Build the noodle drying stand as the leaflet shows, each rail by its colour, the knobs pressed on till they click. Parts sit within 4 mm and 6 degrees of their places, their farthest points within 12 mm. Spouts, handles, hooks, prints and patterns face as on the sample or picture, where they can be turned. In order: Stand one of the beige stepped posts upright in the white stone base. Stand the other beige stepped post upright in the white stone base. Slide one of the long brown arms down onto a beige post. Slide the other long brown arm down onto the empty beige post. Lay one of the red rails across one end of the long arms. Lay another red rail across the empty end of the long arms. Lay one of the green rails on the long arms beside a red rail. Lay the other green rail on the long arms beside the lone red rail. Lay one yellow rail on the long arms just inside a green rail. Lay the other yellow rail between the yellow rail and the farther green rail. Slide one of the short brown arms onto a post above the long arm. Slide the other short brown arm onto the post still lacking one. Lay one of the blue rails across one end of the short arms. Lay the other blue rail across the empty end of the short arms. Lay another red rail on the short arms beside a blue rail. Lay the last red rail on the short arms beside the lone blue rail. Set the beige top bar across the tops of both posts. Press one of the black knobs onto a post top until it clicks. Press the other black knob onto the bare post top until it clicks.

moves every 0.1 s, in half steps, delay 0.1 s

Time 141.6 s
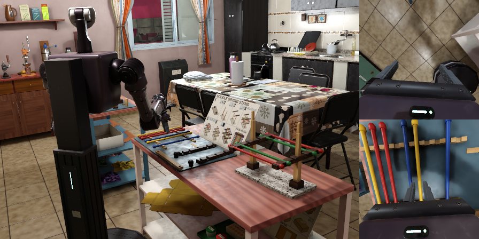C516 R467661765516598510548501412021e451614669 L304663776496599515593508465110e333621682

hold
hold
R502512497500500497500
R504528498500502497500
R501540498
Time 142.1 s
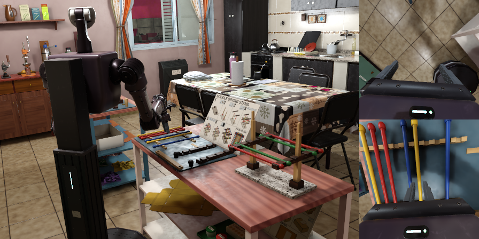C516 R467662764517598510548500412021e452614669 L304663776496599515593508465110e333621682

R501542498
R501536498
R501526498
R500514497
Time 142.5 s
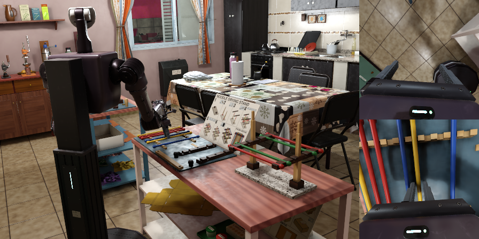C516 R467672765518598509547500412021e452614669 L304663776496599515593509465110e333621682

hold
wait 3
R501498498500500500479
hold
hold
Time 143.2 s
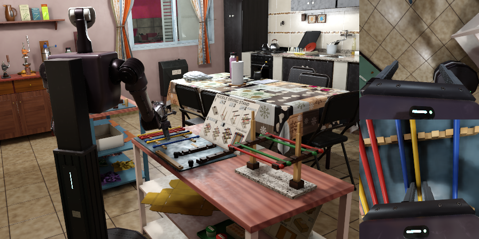C516 R467673765518598509547500412021e453614669 L304663776496599515593508465110e333621682

hold
hold
hold
hold
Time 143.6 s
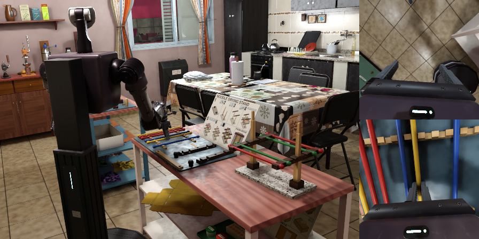C516 R467673765518598509547500412011e453614669 L304663776496599515593508465110e333621682

hold
R501490498
R501474498
R506452495
R514432491503500500500
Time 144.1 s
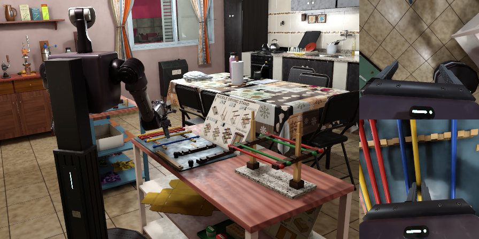C516 R468669765518598509547500412011e452614669 L304663776496599515593508465110e333621682

R532424484507502498500
R552426473510506497500
R566432464512510497500
R575438458514512495500
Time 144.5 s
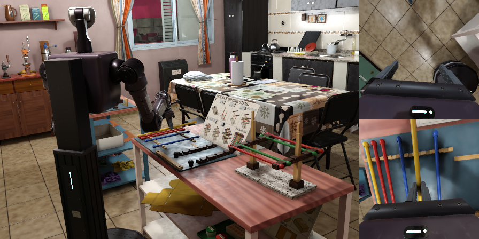C516 R476653760520597515545505411011e453615665 L304663776497599515593508465110e333621682

R580442455513514492500
R581448453511516491500
R584452450511516491500e513502475
R585454448511516491500e509502477
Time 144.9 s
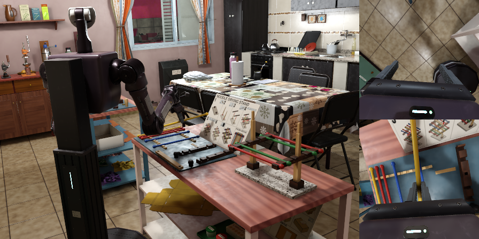C516 R494641750527594522535511407011e456617656 L304663776496599515593508465110e333621682

R585456448510518490500
R584460445507518490500
R586460444507518490500
R584462442509518491500
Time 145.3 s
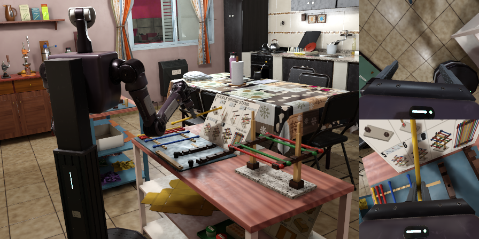C516 R516630737538589524522517404011e459618650 L304663776496599515593509465110e333621682

R582462441508520493500
R582462438506520492500
R582464436506520492500
R580466435506520492500
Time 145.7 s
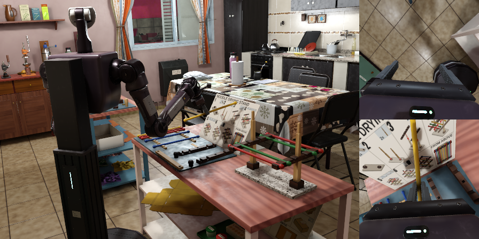C516 R534623724546586523508521403011e461617647 L304663776496599515593509465110e333621682

R577464432506520492500
R576464429506520492500
R575464428508520493500
R573466427508520493500
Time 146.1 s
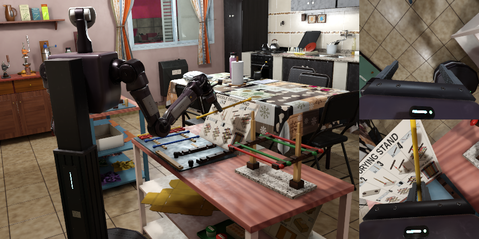C516 R550616710553583519496525403011e464616646 L304663776496599515593509465110e333621682

R571468426506520495500
R568468423506518495500
R565468421508518493500
R564470418509520494500
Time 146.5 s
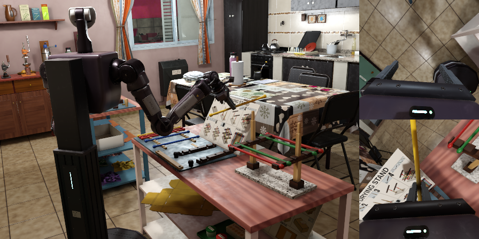C516 R566609694559579516484531406011e468615646 L304663776496599515593509465110e333621682

R562470414510520497500
R558472414510520497500
R556476412511520495500
R553480410511518495500
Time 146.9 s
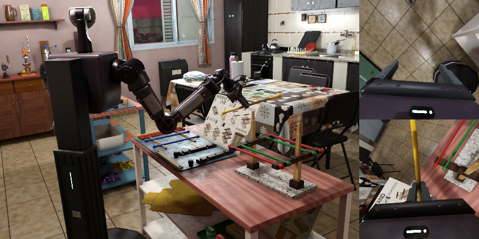C516 R580603675563577513471539413011e473612648 L304663776496599515593509465110e333621682

R550484408512518497500
R547490405514518498500
R541502403516518499500
R537512405517520500500
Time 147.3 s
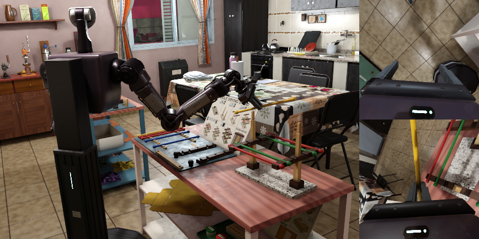C516 R591601654566575512460548422011e478609649 L305663776496599515593509465110e333621682

R530528408522520501500e520488497
R524546413523518502500e514490501
R517562423525518503500
R513574435525518503500
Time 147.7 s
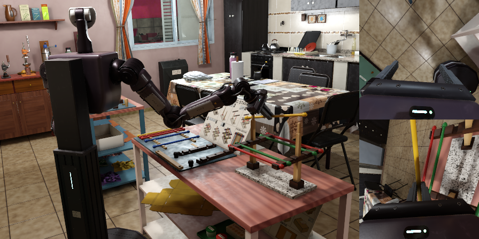C516 R598610635566573515449559438011e483605650 L305663776496599515593509465110e333621682

R509578447522518504500
R508574459520516503500
R507560470516512502500
R504540481509506501500
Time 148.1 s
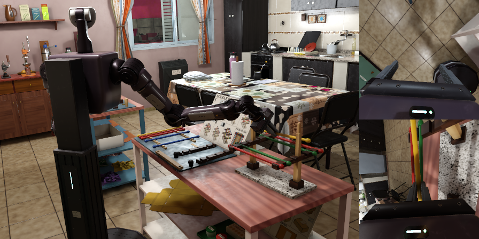C516 R601629623567572520440568457011e485603651 L305663776496599515593509465110e333621682

R502522487504504501500
R500512493
R498504496
hold
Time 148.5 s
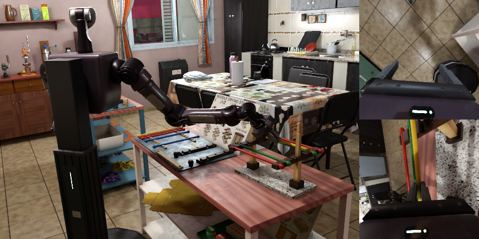C516 R602633622567572520439568459011e485603650 L305663776496599515593509465110e333621682

hold
R498498499
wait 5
R494496501
hold
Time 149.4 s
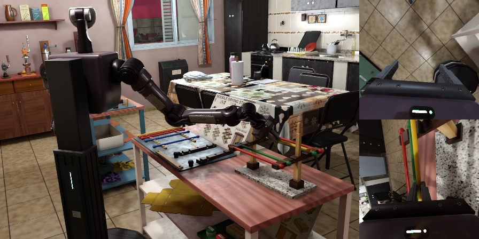C516 R602633622567572520439568459011e485603650 L305663776496599515593509465110e333621682

hold
hold
R497506498502502501500
R495516496
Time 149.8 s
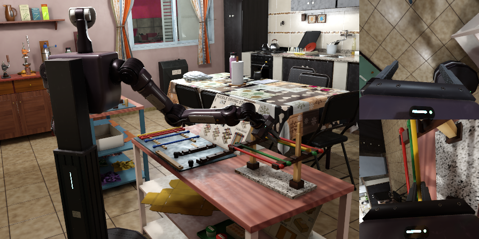C516 R601633622567572520439568459011e485603651 L305663776496599515593509465110e333621682

R495518496
R497516498
R498518499
R498516499
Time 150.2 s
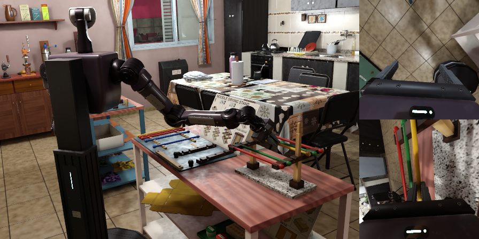C516 R601637621566572520438568460011e485604650 L305663776496599515593509465110e333621682

R498508499
hold
R496498499
hold
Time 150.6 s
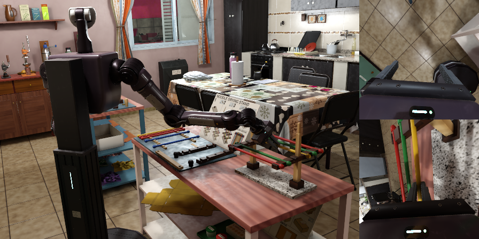C516 R601639621566572520438568460011e484604650 L304663776496599515593509465110e333621682

R497498500501500498510
hold
hold
R498498499
R497496498
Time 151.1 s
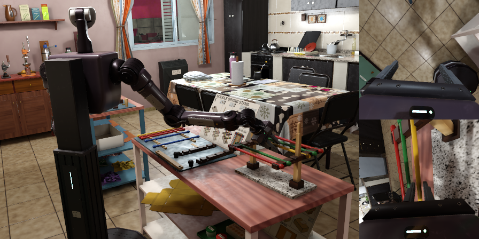C516 R601639622567572520439568460021e484604650 L305663776496599515593509465110e333621682

R486486495
R476476492499500502500
R465470494498500503500
R454470496495500504500
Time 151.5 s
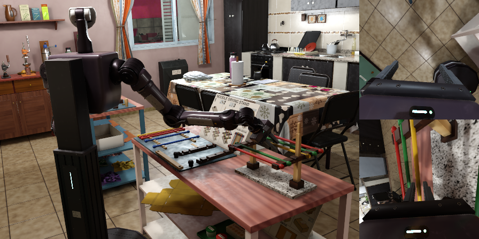C516 R599637621566572520438568460021e483605651 L305663776496599515593509465110e333621682

R441474499491498506500
R433478503489496509500
R427482511483492513500
R423486521478490516500
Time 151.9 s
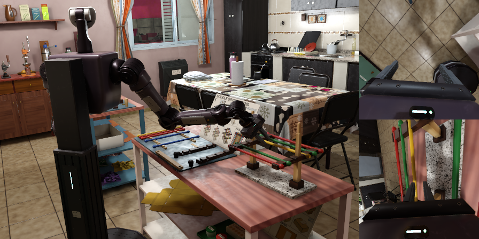C516 R585631621562577515436561454021e473611655 L304663776496599515593509465110e333621682

R420488536477488518500
R420492553478486516500
R429498570479484515500
R438502581481482513500
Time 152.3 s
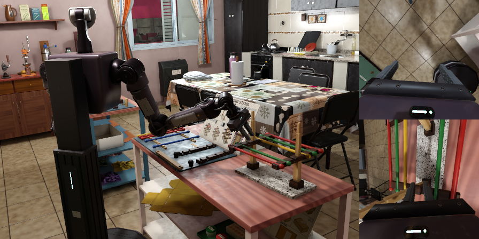C516 R570629629552585507434546440021e462616652 L304663776496599515593509465110e333621682

R448506588485480511500
R456512594487480508500
R459516597490480507500
R459516597490480507500
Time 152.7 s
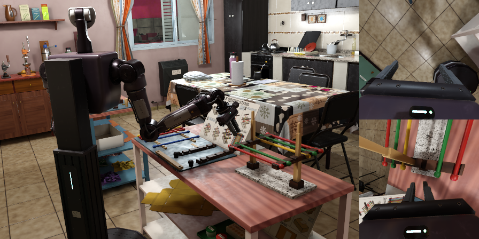C516 R558630648545589503440532426021e452620644 L304663776496599515593509465110e333621682

R460516599491480506500e494500488
R459518597494480505500e496500495
R457520597496480505500
R455520596496480505500
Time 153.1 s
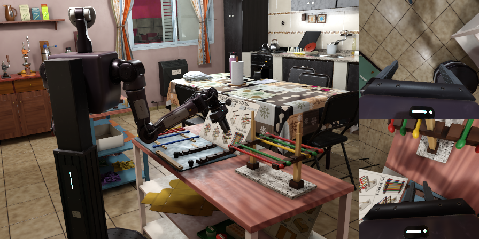C516 R549634670540592502451524416021e450620640 L304663776496599515593509465110e333621682

R453520595495480504500
R452520593496480502500
R448520591498480503500
R446520592498480503500
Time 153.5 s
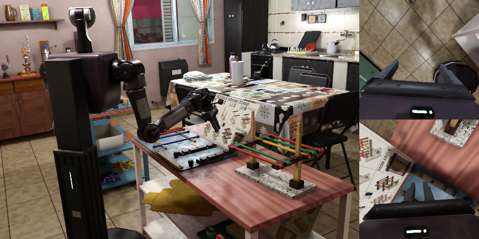C516 R539639692537593504464519409021e452620638 L304663776496599515593509465110e333621682

R444518590499482502500
R442516589499482502500
R439516587496480502500
R438516586496480502500
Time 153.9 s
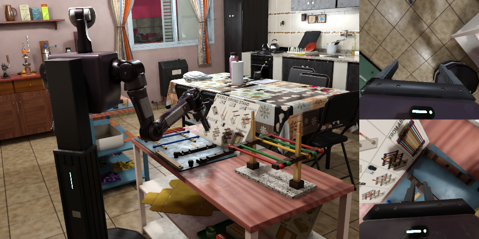C516 R526643713535593508477516404021e456619640 L304663776496599515593509465110e333621682

R436516584499482502500
R434514583497482500500
R433514582497482500500
R431514581497482500500
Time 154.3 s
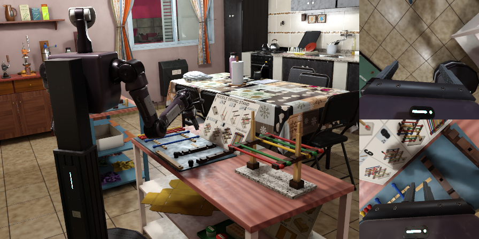C516 R512647732533594509491513401021e460617646 L304663776496599515593509465110e333621682

R429514577497482498500
R427512576498482496500
R427512576497482498500
R426510575497482498500
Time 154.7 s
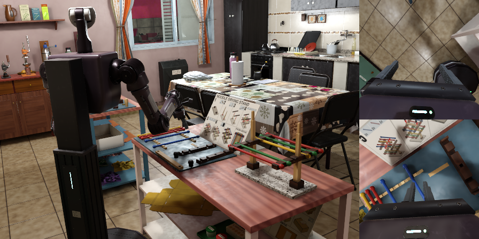C516 R497651750533594511505510401021e463615656 L304663776496599515593509465110e333621682

R424510573498480496500
R423512572499480494500
R422512569499482494500
R421510568500482493500
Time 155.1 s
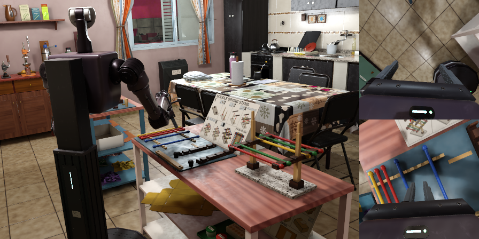C516 R480654767535593513520506402021e463611670 L304663776496599515593509465110e333621682

R420510565499482492500
R422510559500480490500
R428510554501482491500
R433512548501484491500
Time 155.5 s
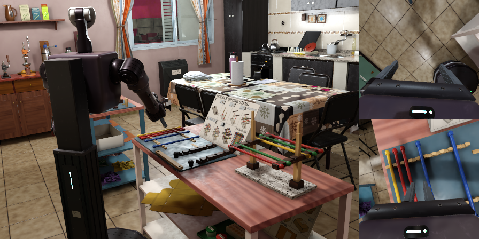C516 R462657782539590517534503406021e458605683 L304663776496599515593509465110e333621682

R438510544501484491500
R445508539503486492500e466464547
R457506528502490494500e470470538
R470504518501494496500e471478526
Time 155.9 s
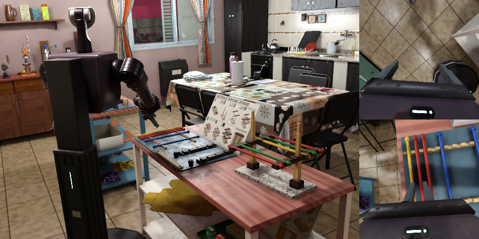C516 R448659793543587523544501410021e450597694 L304663776496599515593508465110e333621682

R481502509501496498500
R490498503
hold
hold
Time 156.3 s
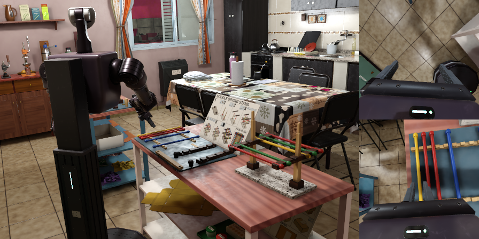C516 R443660796545586524547501412021e446595698 L304663776496599515593508465110e333621682

hold
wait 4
R504500495
hold
hold
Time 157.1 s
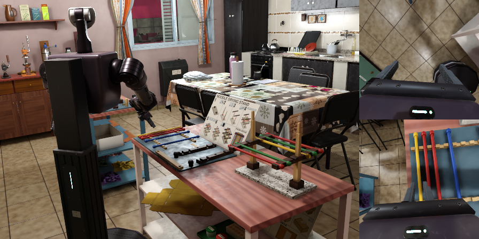C516 R443660796544586524547501412021e446595697 L304663776497599515593508465110e333621682

hold
R504512498500498500500
R504528498
R504538495
R502540497
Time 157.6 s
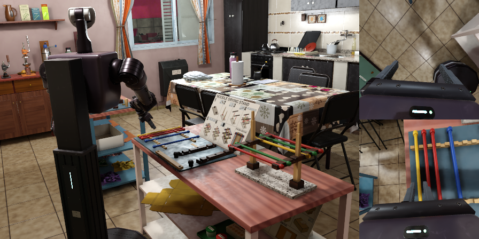C516 R444664796544586525548500412021e445595698 L304663776496599515593508465110e333621682

R501536498
R500524497
R501510496
hold
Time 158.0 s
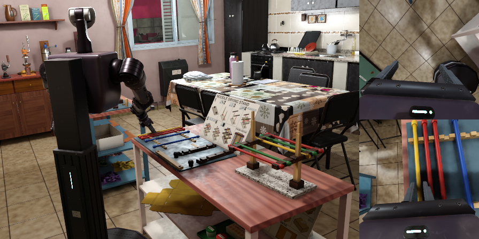C516 R444672796544586525548500412021e441593700 L304663776496599515593508465110e333621682

hold
R501498496
hold
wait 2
R501498496500500500479
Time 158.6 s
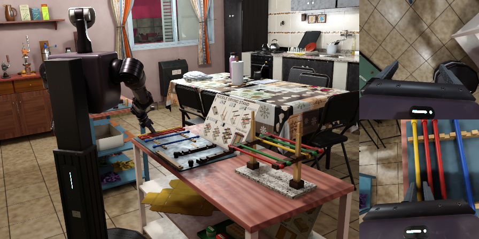C516 R444673796544586525548500412021e441593700 L304663776496599515593508465110e333621682

hold
R501496498
hold
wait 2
R501488496
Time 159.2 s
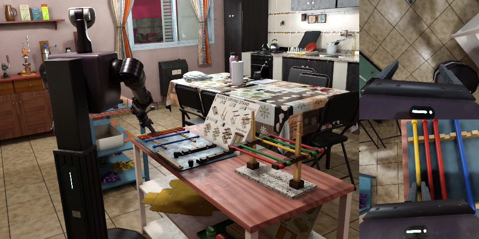C516 R444672796544586525548500412011e440593700 L304663776497599515593508465110e333621682

R499472494
R502458494500500500500
R506450492
R511450488499504502500
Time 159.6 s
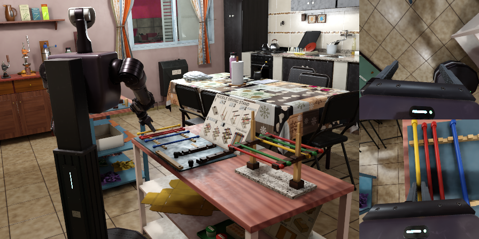C516 R444667796544586525548500412011e444594698 L304663776497599515593508465110e333621682

R520458480500506503500
R528464471504508505500
R535470466504512505500
R540472462504514508500
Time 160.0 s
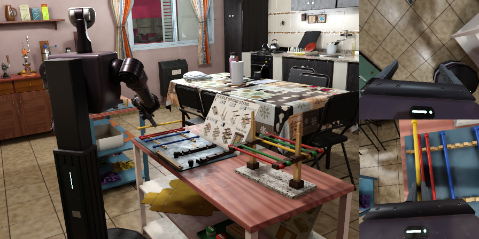C516 R448658792543587524545502411011e451599693 L304663776497599515593508465110e333621682

R543476457504514508500
R547478453505516506500
R550482448507518508500
R557484442507518508500
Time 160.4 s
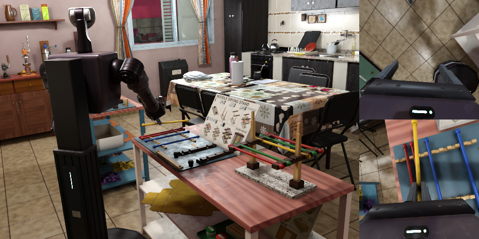C516 R457652783541589522534508406011e458605683 L304663776497599515593508465110e333621682

R560484438508520506500
R562482432508522506500
R564484426508524506500
R568484421509524504500
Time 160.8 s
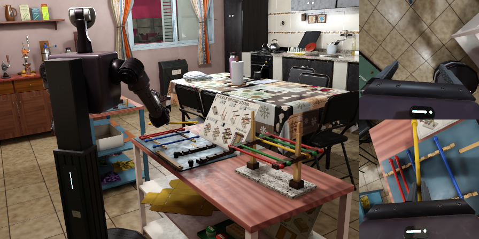C516 R470649770539590522519515403011e464611669 L304663776497599515593508465110e333621682

R569484419509524504500
R568484416508526503500
R566484417507528500500
R564484416507528500500
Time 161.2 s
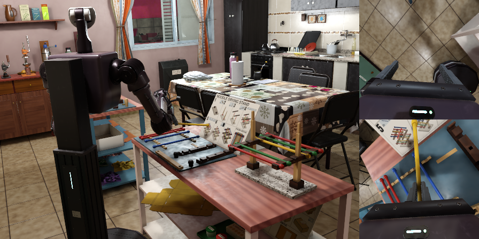C516 R485645752539590520499522403011e467614652 L304663776496599515593508465110e333621682

R564482413507526500500e495504432
R562482412507526498500e494500434
R560482410507528498500
R560480410505528496500
